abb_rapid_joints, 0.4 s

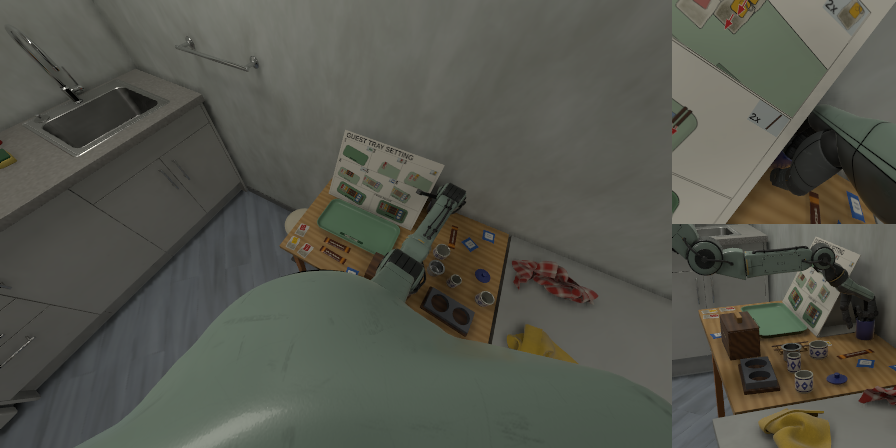R joints 49 36 57 3 -56 -5, 580 -541 54, 0 0 -100, 70 -71 0, 26, tips 20 33 149, 31 78 150, 8 78 149, -13 48 80. Torso joints 673. Base. Camera 97 -13 858, 51 -10 -85, -18 -98 0
MoveAbsJ [49.4,36.4,56.5,2.6,-56.0,-4.7], vmax, fine, tool0;
g_MoveTo 25.5;
Set_thumb [19.7,33.4,148.8];
Set_index [30.7,78.1,149.7];
Set_middle [8.3,78.0,149.2];
Set_ring [-13.5,48.3,79.6];
Set_torso [673.3];
Set_base [0.0,0.0,0.0];

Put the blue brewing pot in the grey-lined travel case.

g_MoveTo 10.8;
Set_thumb [19.9,42.4,148.9];
Set_index [30.7,71.2,149.8];
Set_middle [8.3,70.5,149.8];
Set_ring [-13.4,48.3,79.7];
Set_base [0.1,0.0,0.0];
